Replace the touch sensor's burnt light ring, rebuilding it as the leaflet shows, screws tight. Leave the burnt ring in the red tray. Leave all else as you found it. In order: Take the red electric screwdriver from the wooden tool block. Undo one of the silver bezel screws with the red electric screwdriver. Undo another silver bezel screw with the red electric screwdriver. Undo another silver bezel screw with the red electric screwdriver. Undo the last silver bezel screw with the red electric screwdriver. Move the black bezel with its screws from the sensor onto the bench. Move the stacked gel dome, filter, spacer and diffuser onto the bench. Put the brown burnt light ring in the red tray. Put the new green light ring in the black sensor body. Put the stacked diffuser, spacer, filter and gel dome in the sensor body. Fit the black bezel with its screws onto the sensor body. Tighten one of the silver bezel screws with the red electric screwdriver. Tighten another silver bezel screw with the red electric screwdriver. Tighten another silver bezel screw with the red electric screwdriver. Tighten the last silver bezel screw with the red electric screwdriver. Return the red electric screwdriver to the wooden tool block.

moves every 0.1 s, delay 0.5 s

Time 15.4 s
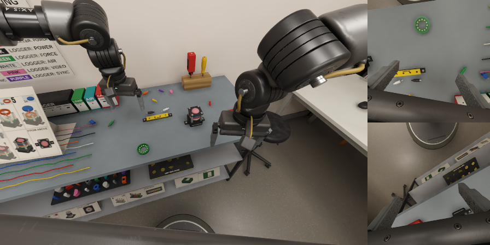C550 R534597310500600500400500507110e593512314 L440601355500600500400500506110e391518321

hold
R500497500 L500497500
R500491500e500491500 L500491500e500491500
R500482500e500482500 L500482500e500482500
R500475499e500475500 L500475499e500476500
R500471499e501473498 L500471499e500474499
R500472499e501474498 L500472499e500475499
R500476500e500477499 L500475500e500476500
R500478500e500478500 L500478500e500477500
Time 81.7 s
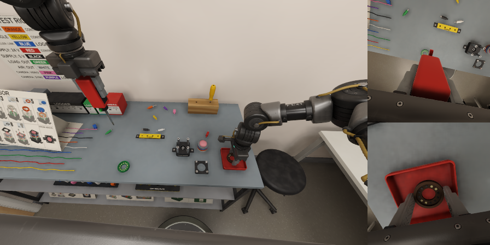C550 R558666333500600500502500600055e605561318 L426573341500600499600500498042e384491296

hold
hold
hold
R501488500
R501475500
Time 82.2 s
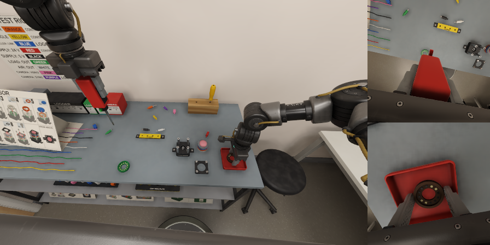C550 R558666333500600500502500600063e605561318 L426573341500600499600500498042e384491296

R500460500
R499452499
R495447500e501459498
R489449501500501500506
R474461504500502500500
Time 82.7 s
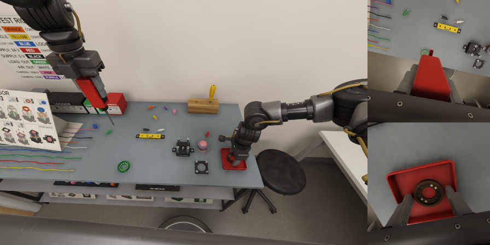C550 R558661333500600500502500600063e606558318 L426573341500600499600500498042e384491296

R459475507500503500500
R448488509499503500500
R444496509499504500500
R444500509500504500500
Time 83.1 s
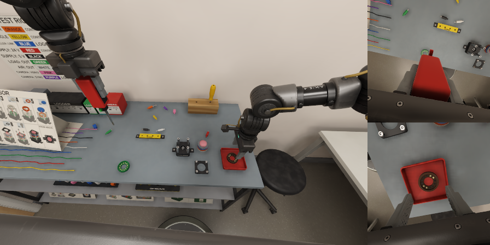C550 R556642333500600500503500600063e607544317 L426573341500600499600500498042e384491296

R445500509500504500500
R446499509500503500500e446500511
R445500508500503500500
R444500509501504500500
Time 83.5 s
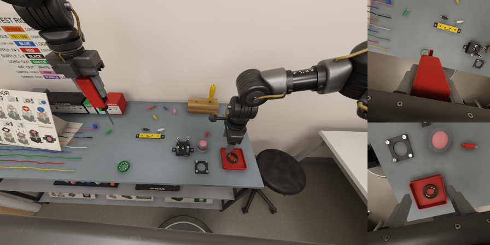C550 R538635336500600500507500600069e591540323 L426573341500600499600500498042e384491296

R444500509501504500500
R447499509501503500500
R452500507500503501500
R461500506500503501500
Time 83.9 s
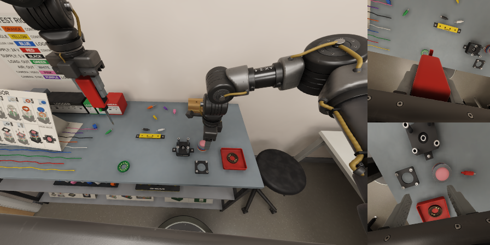C550 R516636340500600499512501599069e570541328 L426573341500600499600500498042e384491296

R473500504
R486500502501501500500
hold
hold
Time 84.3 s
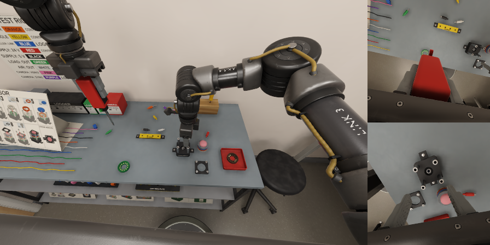C550 R496636343501600499517500599069e550543327 L426574341500600499600500498042e385491296

R501499500
hold
B500500504
B500500513
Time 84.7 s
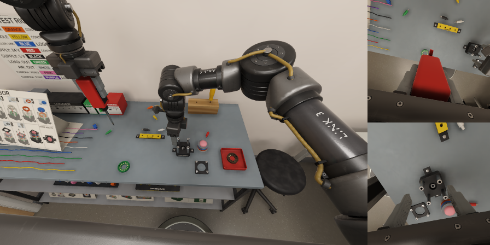C550 R488636344500600500519500598069e542544326 L426574341500600499600500498042e384491296

B500500527
L498499499 B500500542
R498500499 L497499498 B500500554
B500500564
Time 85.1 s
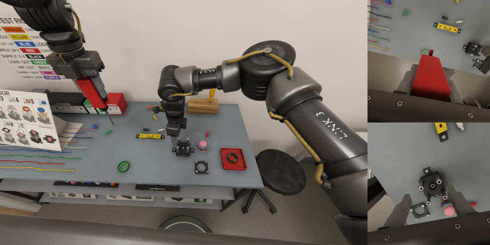C550 R488636344500600500519500598069e542544326 L426573341500600499600500498042e384491296

R498500499 L498498498 B500500571
R499499499 B500500575
B500500576
B500500574
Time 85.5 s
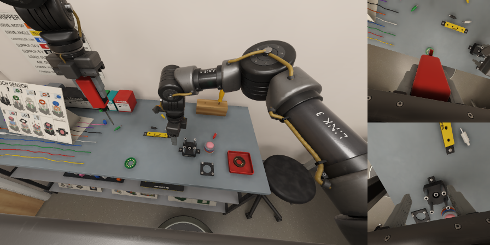C550 R488636344500600500519500598069e541544326 L426573341500600499600500498042e384491296

B500500569
B500500562
B500500551
R502500500 B500500539
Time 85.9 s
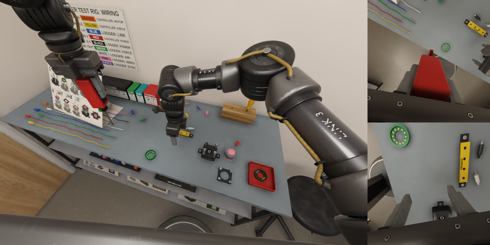C550 R488636344500600500519500598069e541544326 L426573341500600499600500498042e384491296

L503499500 B500500524
R503500500 B500500511
R503500500 L504499501
hold
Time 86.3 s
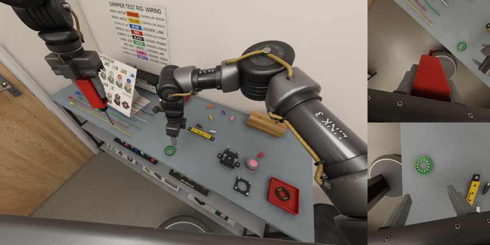C550 R488636344500600500519500598069e542544326 L426573341500600499600500498042e384491296

hold
hold
hold
R500511499
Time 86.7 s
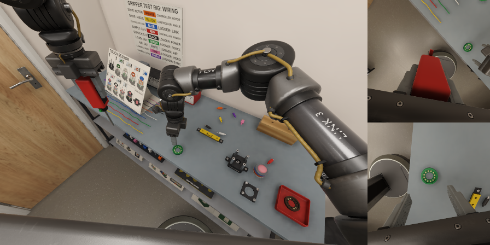C550 R488636344500600500519500598069e542544326 L426574341500600499600500498042e384492296

R500524500
R500540500
R500548501
R500552500
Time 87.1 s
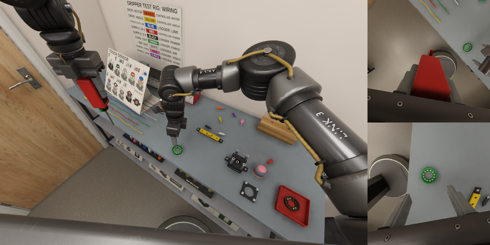C550 R488636344500600500519500598069e542544326 L426574341500600499600500498042e384491296

R500548500
R500536500
R500524499
R500514500
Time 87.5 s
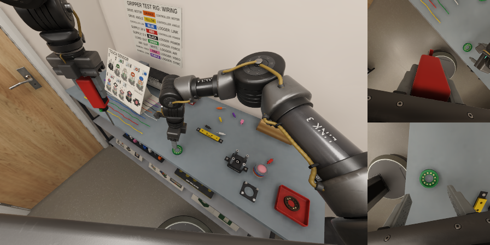C550 R488649344500600500519500598069e540553326 L426573341500600499600500498042e384491296

R500509500
R500505500
hold
hold
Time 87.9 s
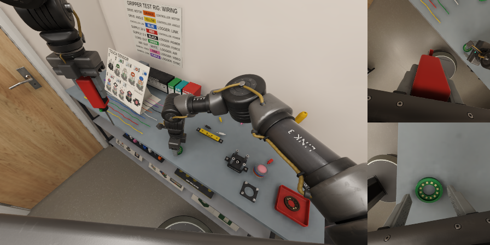C550 R488664344501600500519500598069e537564325 L426574341500600499600500498042e384491296

R501499499500500500495
hold
R500500500
R500500500500500500495
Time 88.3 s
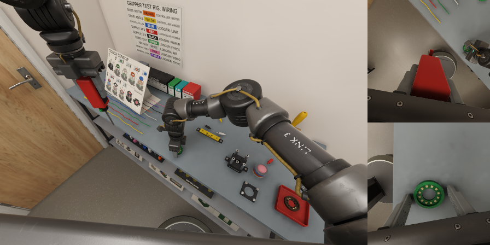C550 R488667344500600500519500598069e537566324 L426574341500600499600500498042e384491296

hold
R500500499500500500495
hold
R500500500500500500495
hold
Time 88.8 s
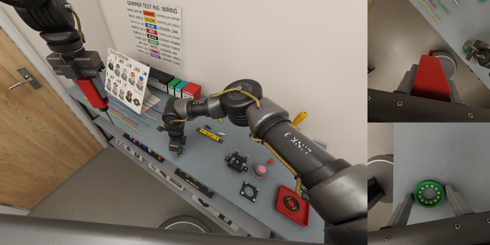C550 R488667344500600500519500598059e536566325 L426574341500600499600500498042e384492296

R501500500500500500495
hold
hold
R500494499
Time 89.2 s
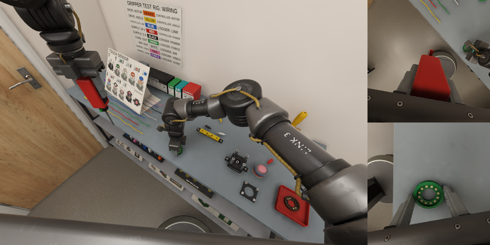C550 R488667344500600500519500598055e536566325 L426574341500600499600500498042e384491296

R501487499500499500500
R503475500500497500500
R507466500500495500500
R509457499500494500500
R511454499500493500500
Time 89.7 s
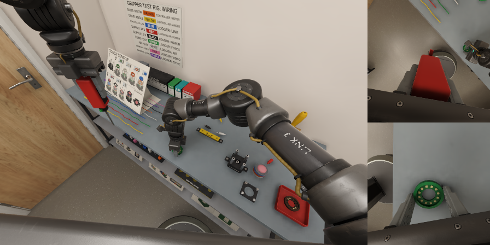C550 R488666344500600500519500598055e537566325 L426574341500600499600500498042e384491296

R510455499500493500500
R509460499499494500500
R507469499499495500500
R505478500
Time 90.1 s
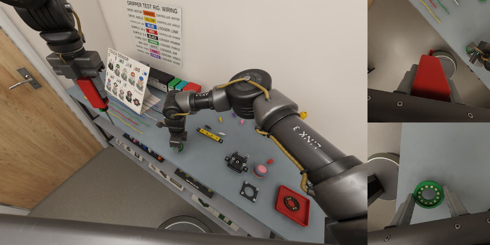C550 R490654344500600500513500599055e541557326 L426574341500600499600500498042e384491296

R503489500500498500500
hold
hold
hold
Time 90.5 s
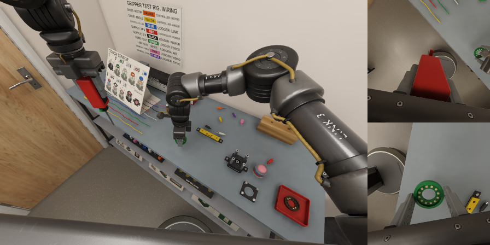C550 R493638344500600500505500600055e547544327 L426574341500600499600500498042e384492296

B500500497
B500500488
B500500473
B500500458
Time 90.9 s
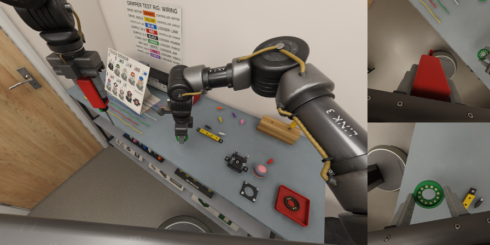C550 R494636344500600500503500600055e548542327 L426574341500600499600500498042e384491296

R503500500 L504498501 B500500446
L505498501 B500500438
B500500429
R501499499 B500500424
R501499499500501500500 B500500424
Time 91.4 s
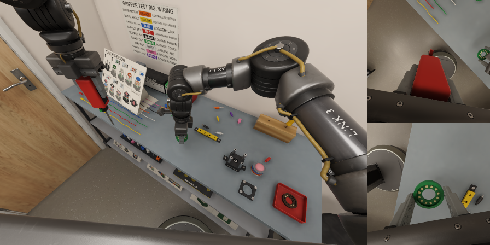C550 R494636344500600500503500600055e551542326 L427574341500600499600500498042e387492298

B500500426
B500500430
B500500437
B500500447
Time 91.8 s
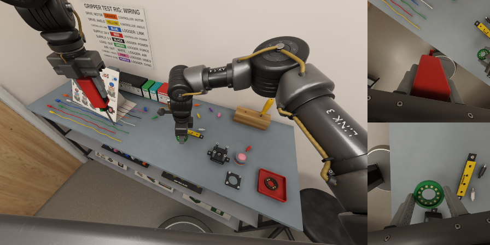C550 R494636344500600500503500600055e551542325 L427574341500600499600500498042e387491299

B500500458
B500500471
R498500499 L498499499 B500500485
R498500499500499500500 L497499498
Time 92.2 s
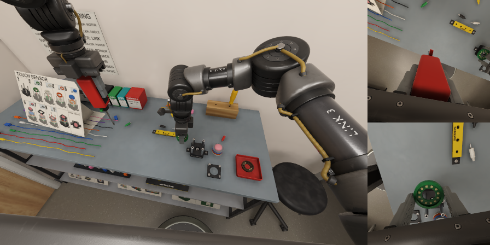C550 R494636344500600500504500600055e550542326 L427573341500600499600500498042e386491299

hold
hold
R500499500
hold
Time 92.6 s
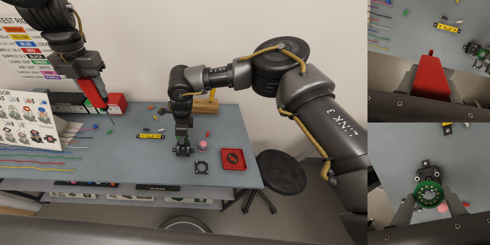C550 R494636344500600500504500600055e548542327 L427573341500600499600500498042e384491297

hold
L501499500
hold
hold
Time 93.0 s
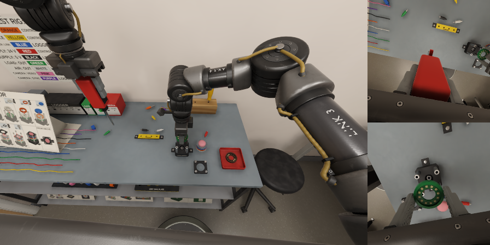C550 R494636344500600500503500600055e548542327 L426574341500600499600500498042e385492296

hold
R501506500
R500513500
R500519499
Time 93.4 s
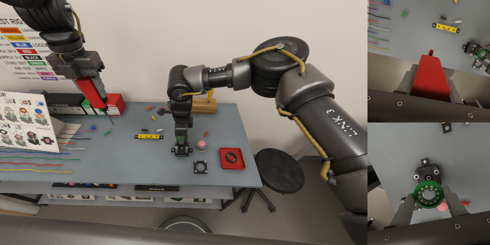C550 R494636344500600500503500600055e548542327 L426574341500600499600500498042e384492296

R500520499500499500500
R500518500
R500514500
R500508499
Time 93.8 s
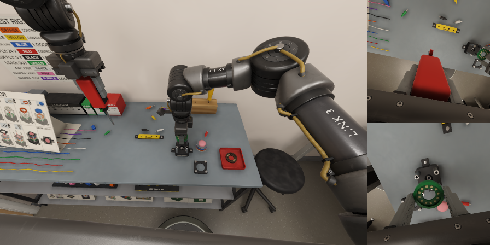C550 R494637344500600500503500600055e547544327 L426574341500600499600500498042e384492296

hold
hold
R501502500
R501505500
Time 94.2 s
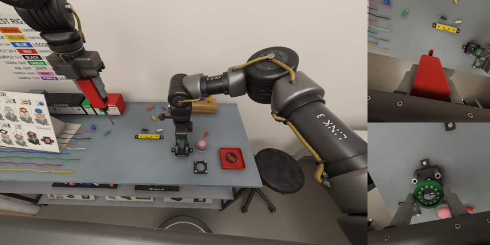C550 R494644344500600500502500600055e546549327 L426574341500600499600500498042e384492296

R501509500
R501511500
R501515500
R500519500
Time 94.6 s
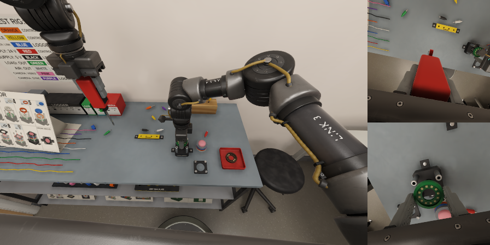C550 R494646344500600500502500600055e546550328 L426574341500600499600500498042e384492296

R500522500
R500521500
R501515500
R501509499
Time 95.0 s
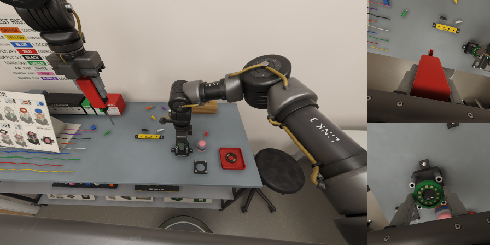C550 R494651344500600500502500600055e546553328 L426574341500600499600500498042e384492296

R501504499
hold
hold
R500500500500500500511
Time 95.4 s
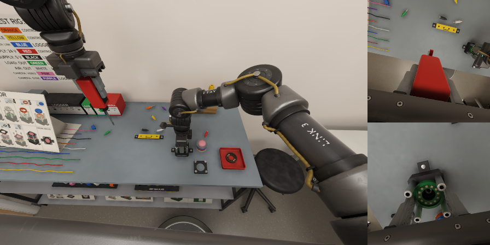C550 R494658344500600500502500600055e544559327 L426574341500600499600500498042e384492296

hold
hold
hold
hold
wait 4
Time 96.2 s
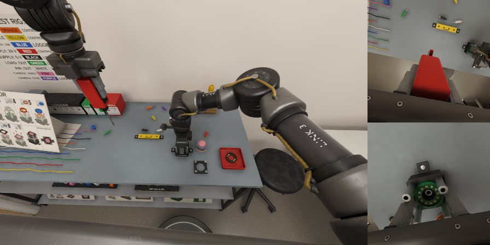C550 R494659344500600500502500600055e544559327 L426574341500600499600500498042e384492296

hold
R501491499
R501482499
R500471500
R502465500
R512463502
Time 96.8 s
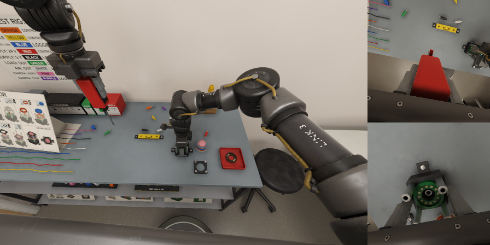C550 R494659344500600500502500600066e544559327 L426574341500600499600500498042e384492296

R524468504500500500503
R539481507
R547493508500499500500
R550504509
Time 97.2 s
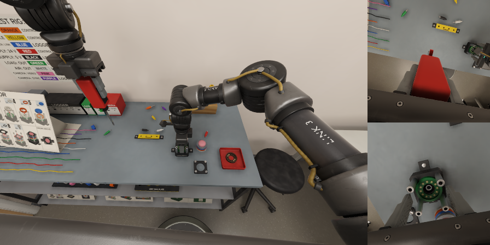C550 R494650344500600500502500600066e546552328 L426574341500600499600500498042e384492296

R544510508
R531516505
R516517502
R505512501
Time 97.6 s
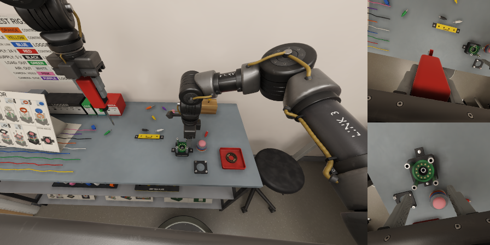C550 R507641347500600501502499600069e560545329 L426574341500600499600500498042e384492296

hold
hold
hold
hold
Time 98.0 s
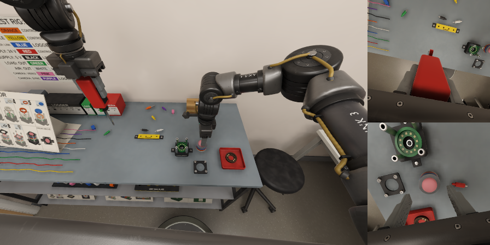C550 R520646349500600500501500600069e570548328 L426574341500600499600500498042e384492296

R500509499
R499520499
R499531499
R500536500
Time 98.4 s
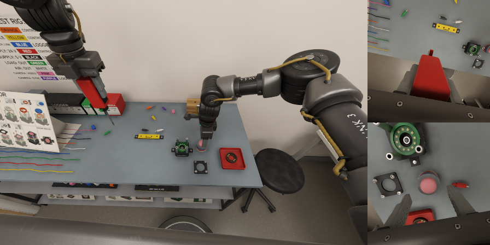C550 R520648349500600500501500600069e570549329 L426574341500600499600500498042e384492296

R501533500
R501526500500500500500
R500516499
R500511498
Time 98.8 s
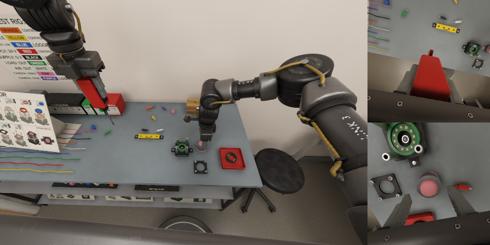C550 R520654349500600500501500600069e569554329 L426574341500600499600500498042e384492296

R500505500
hold
hold
R500500499500500500494
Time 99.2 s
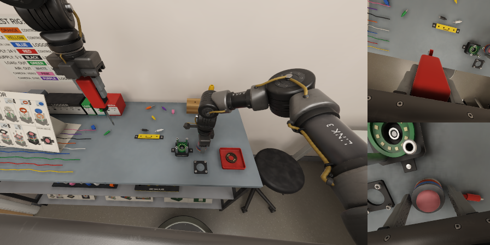C550 R520665349500600500501500600069e567562328 L426574341500600499600500498042e384492296

hold
R500500499500500500494
R500499500500500500494
R500499500500500500494
hold
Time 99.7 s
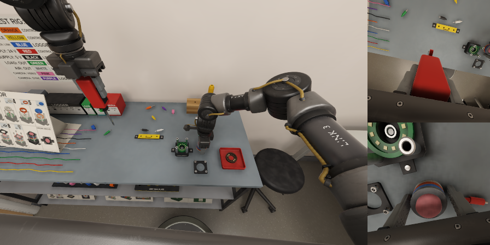C550 R520667349500600500501500600069e566563328 L426574341500600499600500498042e384492296

R501500500500500500494
R501500500500500500494
hold
R500500499
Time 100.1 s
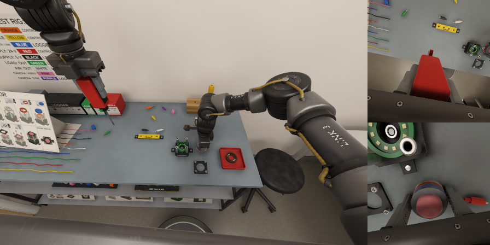C550 R520667349500600500501500600061e566563328 L426574341500600499600500498042e384492296

R500500499500500500494
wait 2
R500493500
R500484500
R500467500
R500455499
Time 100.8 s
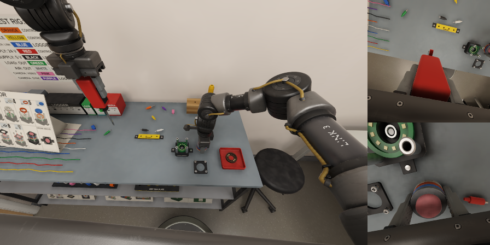C550 R520667349500600500501500600056e566563328 L426574341500600499600500498042e384492296

R494447498
R486449497e492461499
R468464494e477475500
R453482491e460490500
R446496489e452501499
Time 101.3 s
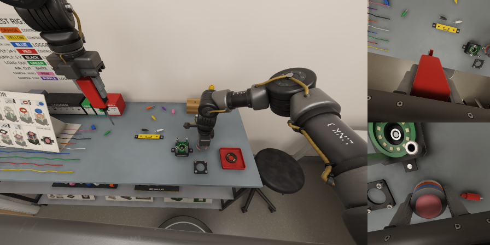C550 R520658349500600500501500600056e568555329 L426574341500600499600500498042e384492296

R450502491500501500500
R466509493
R483514496
R495511498
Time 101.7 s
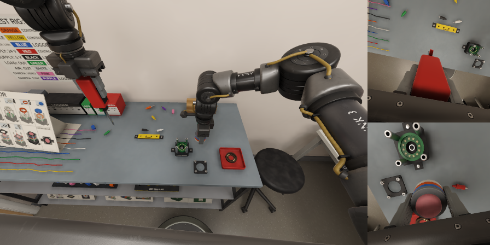C550 R512642348500600500501500600056e560545329 L426573341500600499600500498042e384491296

hold
R500500500
hold
hold
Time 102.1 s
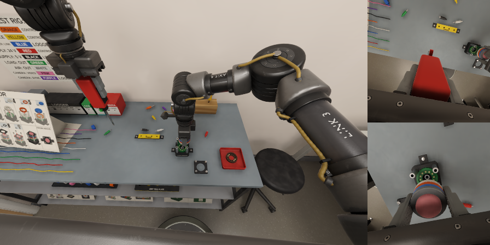C550 R496643344501600499502501600056e548548328 L427573341500600499600500498042e385491296

R500502499
R500505499
R500508499
R500508500
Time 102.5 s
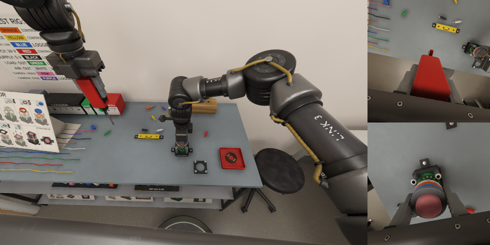C550 R494645344500600500502500600056e546549327 L426573341500600499600500498042e384491296

hold
hold
hold
hold
